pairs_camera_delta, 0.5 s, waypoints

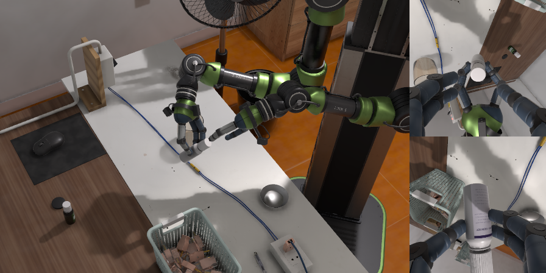R -34 35 1752, 18 94 28, 52 -33 78, 26, tips 0 -22 145, 12 21 146, -12 22 146. L 46 -4 1683, -67 41 62, -60 18 -78, 50, tips 0 34 146, 12 -33 147, -12 -33 147. Camera 1593, 3 -64 -77

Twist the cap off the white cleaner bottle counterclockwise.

R: position x=+0 y=+0 z=+0 grip=-15 thumb thumb_x=+0 thumb_y=+26 thumb_z=-11 index index_x=+0 index_y=-24 index_z=-10 middle middle_x=+0 middle_y=-23 middle_z=-9 | L: position x=-27 y=+14 z=+23 rotation rx=-1.4 ry=+1.2 rz=+0.2 grip=+1 thumb thumb_x=+0 thumb_y=+0 thumb_z=+0 index index_x=+0 index_y=+0 index_z=+0 middle middle_x=+0 middle_y=+0 middle_z=+0
